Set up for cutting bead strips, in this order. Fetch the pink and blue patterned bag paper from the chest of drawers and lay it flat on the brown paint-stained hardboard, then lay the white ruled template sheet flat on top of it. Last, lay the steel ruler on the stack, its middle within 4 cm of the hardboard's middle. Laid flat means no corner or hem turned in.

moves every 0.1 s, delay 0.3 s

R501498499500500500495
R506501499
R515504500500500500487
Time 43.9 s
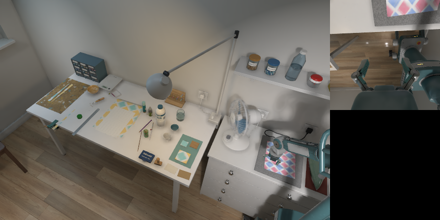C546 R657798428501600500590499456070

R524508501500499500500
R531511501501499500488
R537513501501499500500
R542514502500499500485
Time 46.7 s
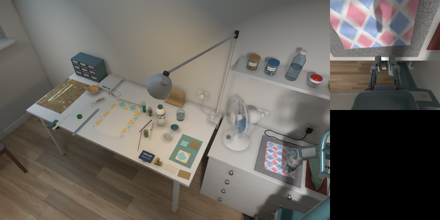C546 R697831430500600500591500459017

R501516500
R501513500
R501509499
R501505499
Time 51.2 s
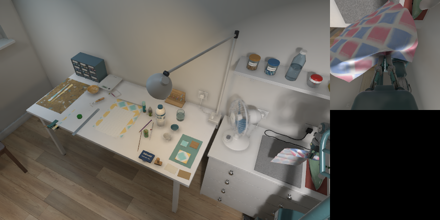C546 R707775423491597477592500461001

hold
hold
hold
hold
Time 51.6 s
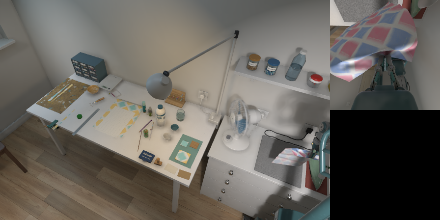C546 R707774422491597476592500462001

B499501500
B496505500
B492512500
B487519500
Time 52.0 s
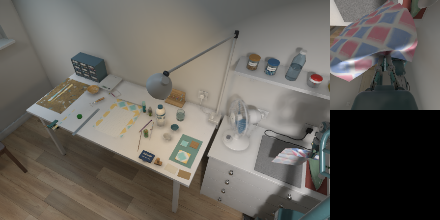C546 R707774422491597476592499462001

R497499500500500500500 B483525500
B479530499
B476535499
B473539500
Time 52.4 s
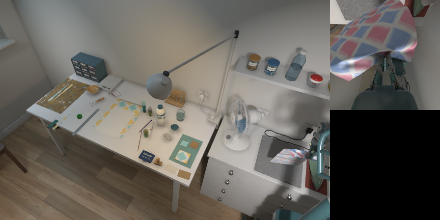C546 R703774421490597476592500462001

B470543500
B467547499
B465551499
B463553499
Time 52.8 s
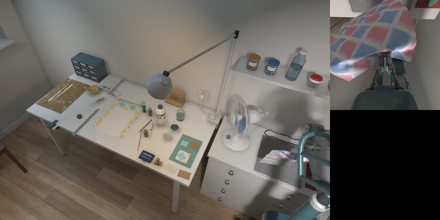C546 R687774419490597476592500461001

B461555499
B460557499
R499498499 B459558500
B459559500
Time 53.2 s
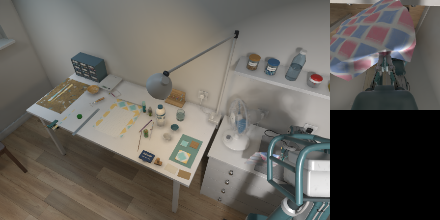C546 R658774415490597476592500461001

B459559499
B461557499
B462555499
B463553500
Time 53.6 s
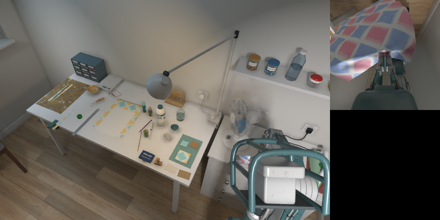C546 R628774410490597476592500461001

B465550500
B467547499
B471542499
B474537500
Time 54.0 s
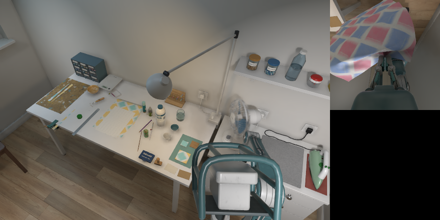C546 R598774406490597476592500461001

B477533500
B480528499
B485523499
B489516500
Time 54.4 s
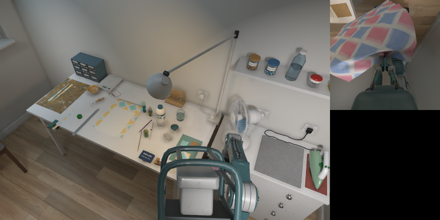C546 R575774403490597476592500461001

B493510500
hold
B500502500
B501504500
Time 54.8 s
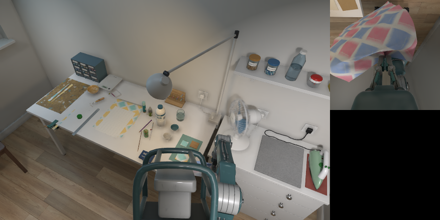C546 R564774401490597476592500461001

B500509500
B500514500
B500518500
B501521500
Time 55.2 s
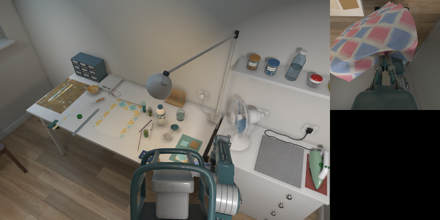C546 R562774401490597477592500460001

B501523500
B501526500
B501529500
B502533500
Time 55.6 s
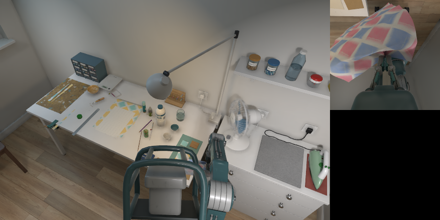C546 R555774404490597477592500461001

B502536500
B502540500
B501543500
B502546500
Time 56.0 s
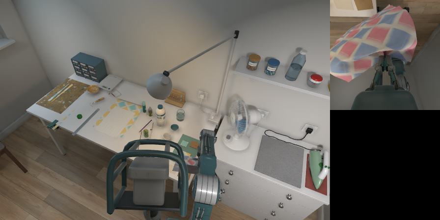C546 R544774411490597477592500461001

B502549500
B502551500
B502554500
B503557501
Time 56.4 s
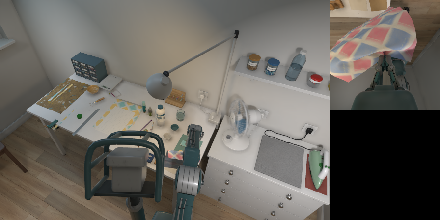C546 R530774419490597477592500461001

B503560501
B503562500
B503563500
B503565500
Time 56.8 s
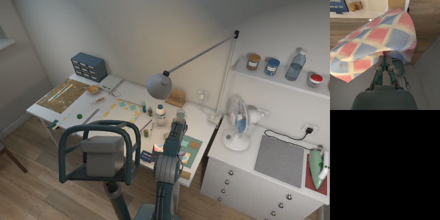C546 R510774430490597477592500461001

B503567500
B503568500
B503570500
B503572500
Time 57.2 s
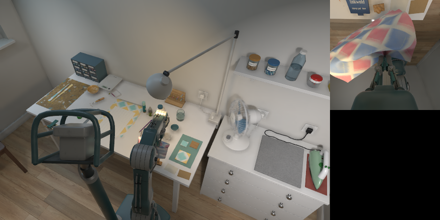C546 R483774445490597476592500461001

B503573500
B503574500
B503575500
B503574500
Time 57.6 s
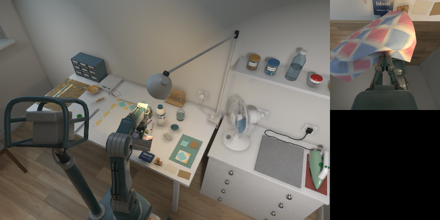C546 R456774460490597476592500461001

B503575500
B503575500
B504576500
B504576500
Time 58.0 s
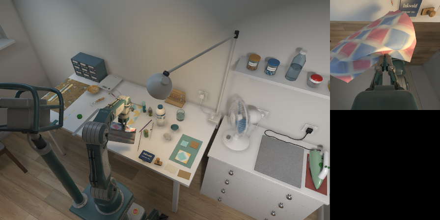C546 R427774477490597476592500461001

B503575500
B503574500
B503574500
B503573501
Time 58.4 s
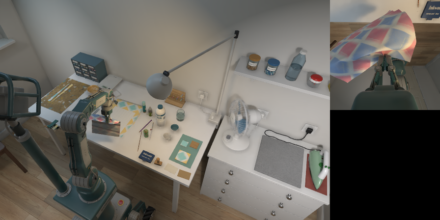C546 R398774493490597476592500461001

B503572501
B503570500
B503569500
B503568500
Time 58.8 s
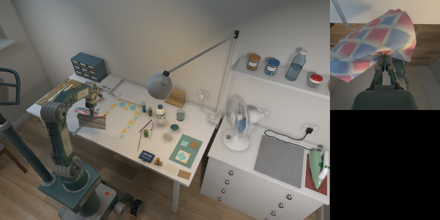C546 R370774509490597476592500461001

B503567500
B503564500
B503562500
B503560500
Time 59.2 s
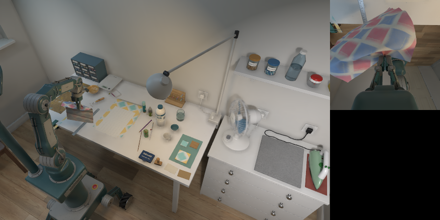C546 R343774524490597476592500461001

B503557500
B502555500
B502553500
B502550500
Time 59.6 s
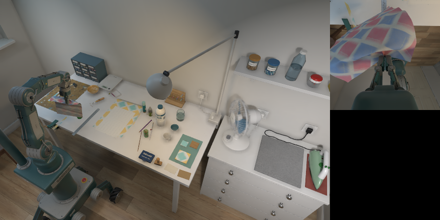C546 R318774538490597476592500461001

B502547500
B502544500
B502542500
B502538500
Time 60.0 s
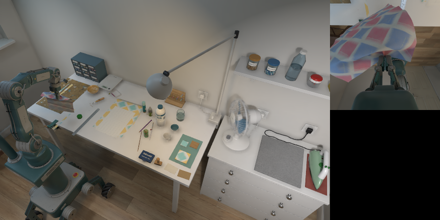C546 R298774549490597476592500461001

B502535500
B501531500
B501528500
B501525500
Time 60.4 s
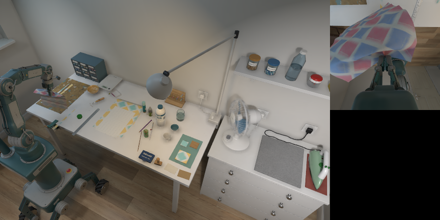C546 R282774558490597476592500461001

B501521500
B501517500
B500514500
B500511500
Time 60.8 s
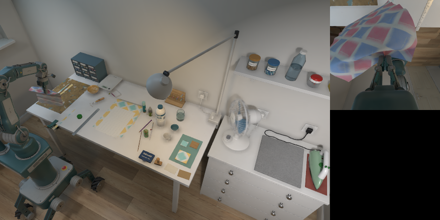C546 R272774564490597476592500461001

B500507500
hold
hold
hold
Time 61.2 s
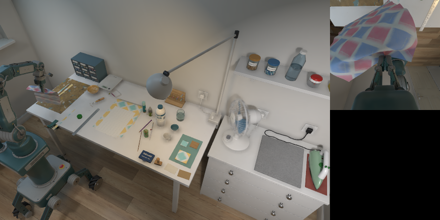C546 R265774567490597476592500461001

hold
hold
hold
hold
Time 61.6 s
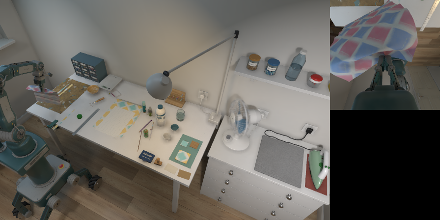C546 R265774568490597476592500461001

hold
hold
R501500510502501499500
R502503522503501499500
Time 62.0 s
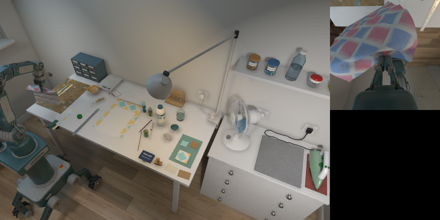C546 R265774568490597476592500461001

R502505533504502498500
R502506541505503497500
R502507548506503497500
R503508551507503497500
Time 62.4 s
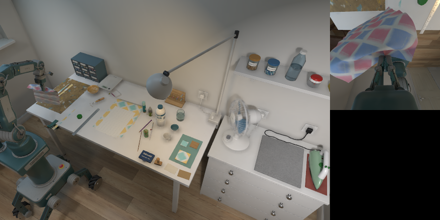C546 R265775571491597478592500460001

R503508552508503497500
R502507551508503497500
R503507552507503496500
R503508552507503496500
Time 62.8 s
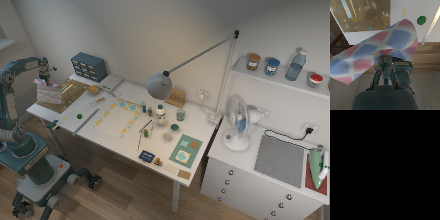C546 R266779594495599487590499456001

R503508551508503497500
R503508552508503497500
R503508552507503497500
R503510551507503497500
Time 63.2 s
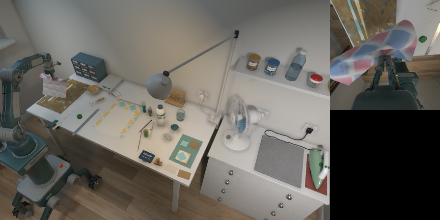C546 R267782614499600495588498452001

R503518546507503497500
R503527538505502497500
R500537517503501499500
R495543495500501501500
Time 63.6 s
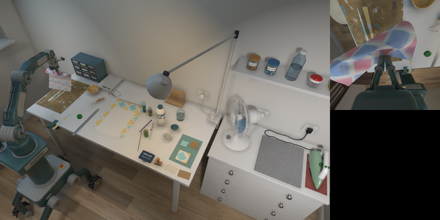C546 R269786637504600505586499449001

R489537475
R484531463498500502500
R481527458497500502500
R482529459497500502500
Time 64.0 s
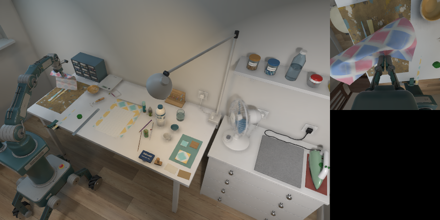C546 R268803649506599510584500446001

R483533461497500502500
R484535464497500502500
R486536468497500502500
R488534472497500502500
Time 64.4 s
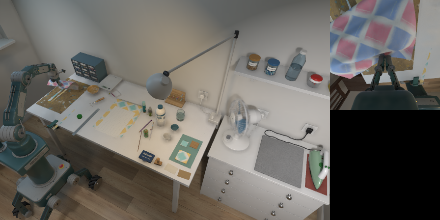C546 R260817633504600506584500446001

R491530479
R494523485498500501500
R497512492
R500503497
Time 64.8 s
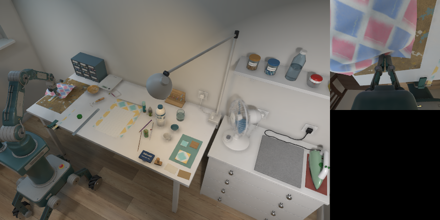C546 R254833619501600502584500446001

hold
hold
hold
R500498499
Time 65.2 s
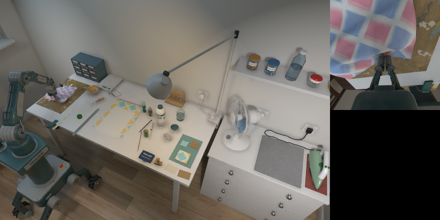C546 R252840615500600500584500446001

R500499499
R499503497
R499507496
R499508495500501501500
R500508496
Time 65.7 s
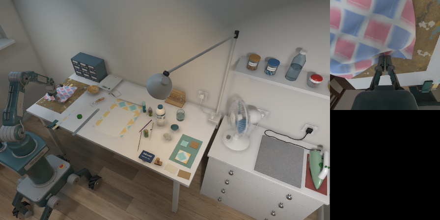C546 R252841615500600500584500446001

R501506497
R501504498
R500502499
R500501500
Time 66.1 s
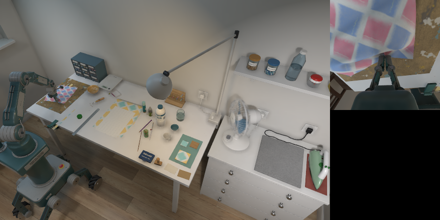C546 R251844614500600500584500446001

hold
R500500499
hold
hold
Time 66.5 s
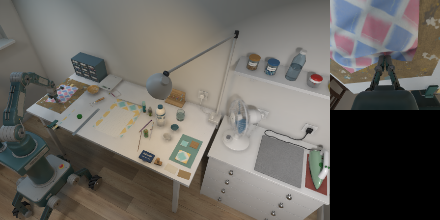C546 R252846614499600500584500446001

hold
R500500499500500500511
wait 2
R501501498
R501501498500500500510
hold
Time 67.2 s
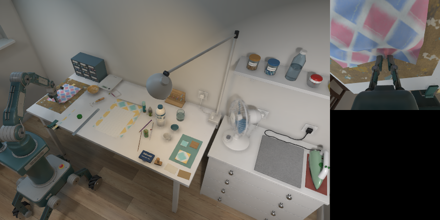C546 R251846614500600500584500446012

R501500498
hold
R500500498500500500509
R500501498
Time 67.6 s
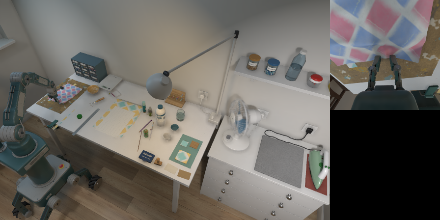C546 R252846614500600500584500446022

hold
hold
hold
hold
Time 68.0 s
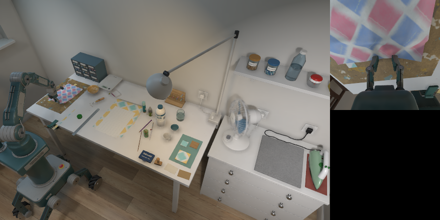C546 R252846614500600500584500446031

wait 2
R500488499
R501475499
R502461499
R505455496
R516457488
